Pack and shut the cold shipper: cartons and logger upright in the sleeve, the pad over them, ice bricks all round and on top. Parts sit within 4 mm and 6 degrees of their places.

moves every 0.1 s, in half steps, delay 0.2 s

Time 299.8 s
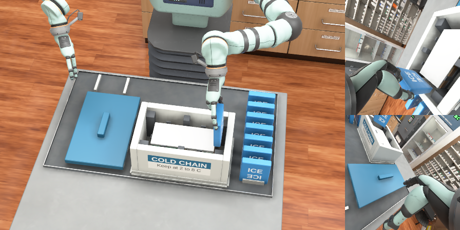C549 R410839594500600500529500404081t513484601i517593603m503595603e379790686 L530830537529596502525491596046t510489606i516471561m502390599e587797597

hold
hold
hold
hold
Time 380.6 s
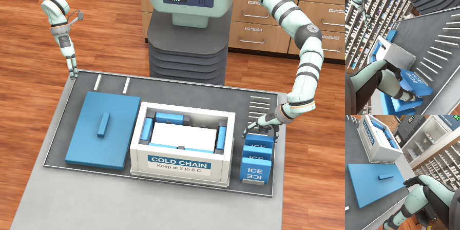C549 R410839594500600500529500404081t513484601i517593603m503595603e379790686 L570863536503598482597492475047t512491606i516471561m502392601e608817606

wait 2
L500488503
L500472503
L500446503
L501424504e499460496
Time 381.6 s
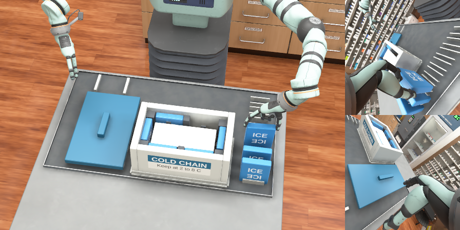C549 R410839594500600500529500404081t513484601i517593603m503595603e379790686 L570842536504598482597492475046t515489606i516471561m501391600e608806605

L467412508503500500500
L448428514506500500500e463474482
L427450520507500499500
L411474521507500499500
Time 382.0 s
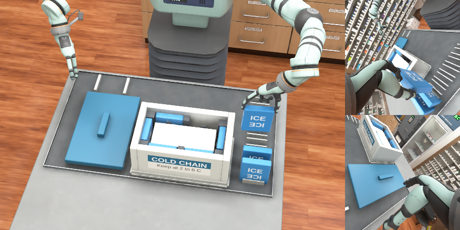C549 R410839594500600500529500404081t513484601i517593603m503595603e379790686 L564824537504599484597492475046t515489606i516471561m501391600e602798603

L404490522508500500500
L402498523508500500500
L405506523508500500500
L412514522507500502500
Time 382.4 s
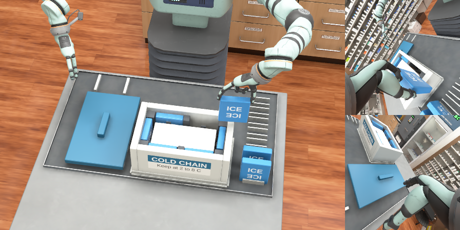C549 R410839594500600500529500404081t513484601i517593603m503595603e379790686 L545821541505599489596493475046t515489606i516471561m501391600e596797600

L433520518504500502500
L453526513503500500500
L475522509
L493516507501500501500
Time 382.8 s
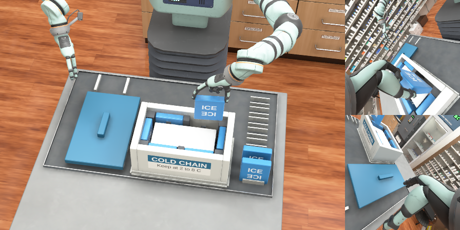C549 R410839594500600500529500404081t513484601i517593603m503595603e379790686 L527827545505600494596493474046t515489606i516471561m501391600e586800597

L501508504
hold
hold
hold
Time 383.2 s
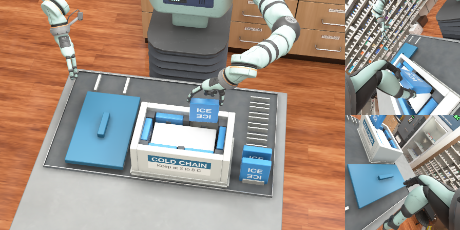C549 R410839594500600500529500404081t513484601i517593603m503595603e379790686 L525830545505600495596494474046t515489606i516471561m501391600e586801596

hold
hold
hold
hold
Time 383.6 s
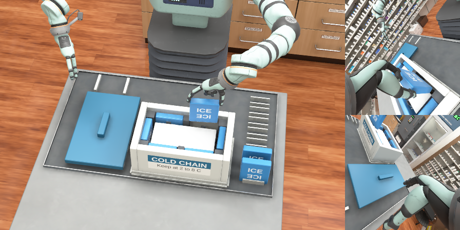C549 R410839594500600500529500404081t513484601i517593603m503595603e379790686 L525830545505600495596494474046t515489606i516471561m501391600e586801596

L504496504
hold
hold
hold
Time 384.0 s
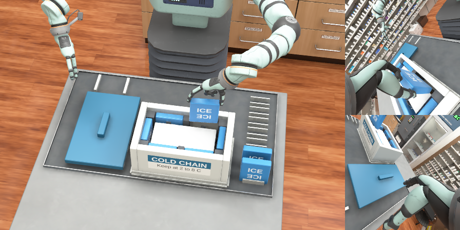C549 R410839594500600500529500404081t513484601i517593603m503595603e379790686 L526830545505600495596494474046t515489606i516471561m501391600e586801597

hold
hold
hold
L504498507496510501500
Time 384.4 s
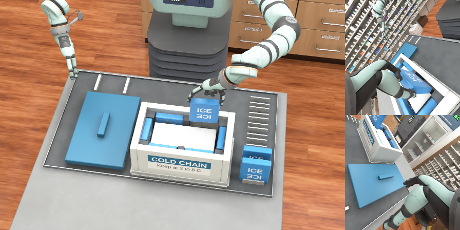C549 R410839594500600500529500404081t513484601i517593603m503595603e379790686 L526830545505600495596494474046t515489606i516471561m501391600e586801597

L504500513492518500500
L502500514e504498502
L505504514497504500500e511498503
L505510514
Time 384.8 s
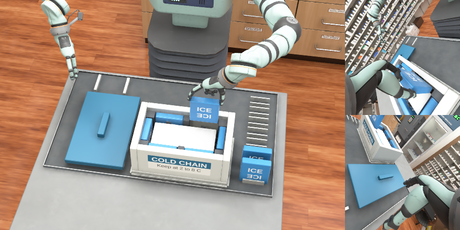C549 R410839594500600500529500404081t513484601i517593603m503595603e379790686 L526830547505599491594492467046t515489606i516471561m501391600e587802597

L504518513
L504522507
L503528503
L501542504496500501500
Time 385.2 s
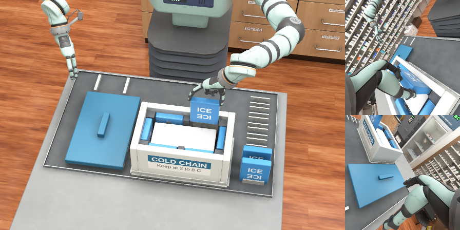C549 R410839594500600500529500404081t513484601i517593603m503595603e379790686 L526835549505599490594492466046t515489606i516471561m501391600e590804597

L501552504493500501500
L503558506493500501500
L503556506493500501500
L503542506490500504500
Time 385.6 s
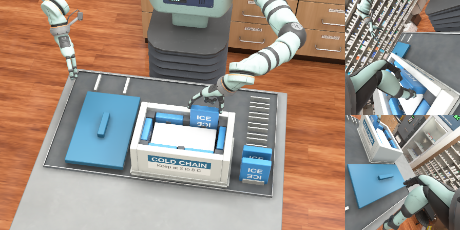C549 R410839594500600500529500404081t513484601i517593603m503595603e379790686 L526846549505599486594491467046t515489606i516471561m501390600e593811598

L503528506487500504500
L503516506491500502500
L503508503496500501500
L501502501
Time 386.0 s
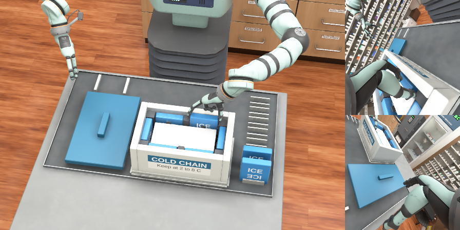C549 R410839594500600500529500404081t513484601i517593603m503595603e379790686 L526854549503598479594490467046t515489606i516471561m501390600e596816600

hold
hold
L503496503
hold
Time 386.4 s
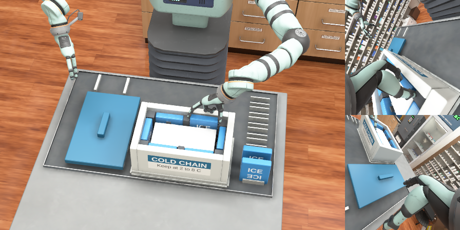C549 R410839594500600500529500404081t513484601i517593603m503595603e379790686 L526855549503598478594490468046t515489606i516471561m501390600e596817600

hold
Lt497502501m500497499
Lt497504501m500494497
Lm500493496
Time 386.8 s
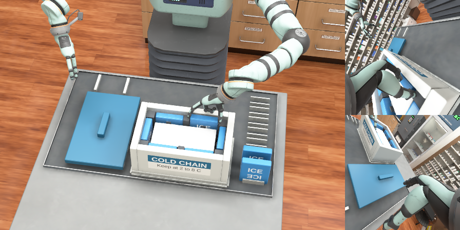C549 R410839594500600500529500404081t513484601i517593603m503595603e379790686 L526855549503598478594490468047t515490607i516471561m501390600e597817600

Lt498503500m500496497
L501498501t498506499m501500500
Lt498507498m502502501
Lt498508498m502503501
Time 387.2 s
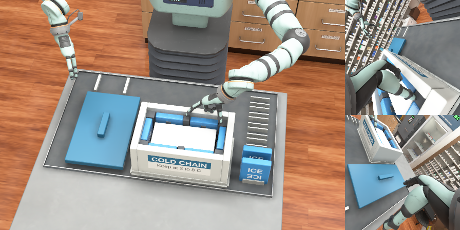C549 R410839594500600500529500404081t513484601i517593603m503595603e379790686 L526855549503598478594490468054t512495607i516471561m501384597e596817600

L503498503t499507498
hold
Lt499503499
Lt500502500
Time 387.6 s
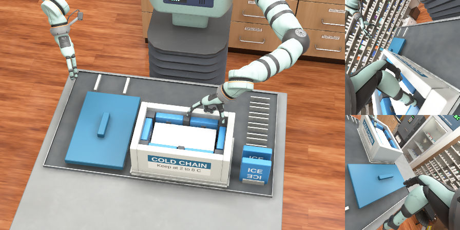C549 R410839594500600500529500404081t513484601i517593603m503595603e379790686 L526855549503598478594490468061t510502605i516471561m503387598e596817600

hold
L501494501t500501500
L501478501
L504458502
L519448494493500501500
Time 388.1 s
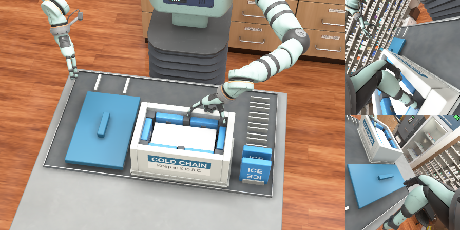C549 R410839594500600500529500404081t513484601i517593603m503595603e379790686 L526854549503598478594490468064t510505605i516471561m503387598e596816600

L539450484484498503500
L564472472477498507500
L581496462470496508500
L590510457467496508500
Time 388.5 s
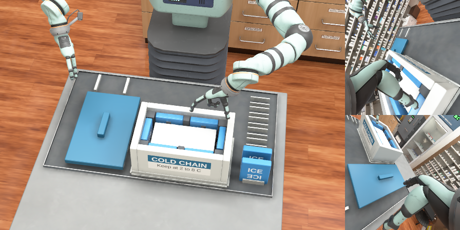C549 R410839594500600500529500404081t513484601i517593603m503595603e379790686 L532844546501596470595489469064t510505605i516471561m503387598e603813602

L592512455467496508500
L590512457467496508500e549522537
L587512459466496507500
L580518460468496507500
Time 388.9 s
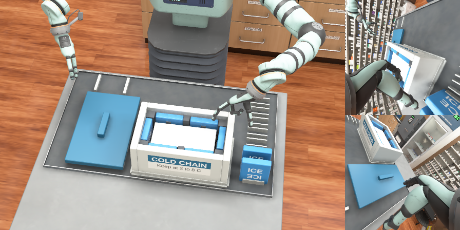C549 R410839594500600500529500404081t513484601i517593603m503595603e379790686 L551847536496586448596489475064t510505605i516471561m503387598e615818610

L568528465473496506500
L544534480481498503500
L519534494491498502500
L506520500
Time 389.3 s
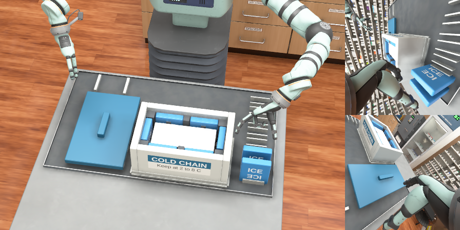C549 R410839594500600500529500404081t513484601i517593603m503595603e379790686 L567852527494572431597488480064t510505604i516471561m503387598e620825616

hold
hold
hold
hold
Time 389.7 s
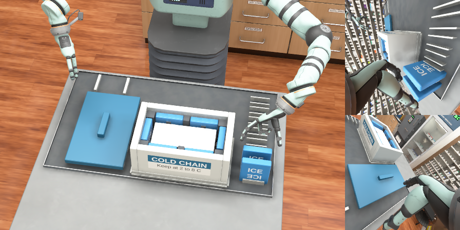C549 R410839594500600500529500404081t513484601i517593603m503595603e379790686 L568856526494571430597489481064t510505604i516471561m503387598e620827617

hold
L499496501
hold
L499498501
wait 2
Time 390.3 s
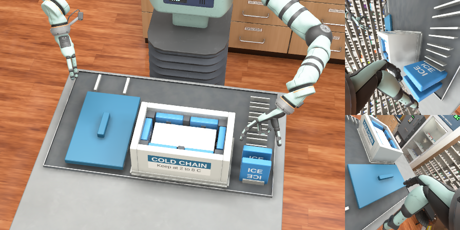C549 R410839594500600500529500404081t513484601i517593603m503595603e379790686 L568855526494571430597489481064t510505604i516471561m503387598e620827617

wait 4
L501512501
L501530501500502500500
L501538504
L503540503
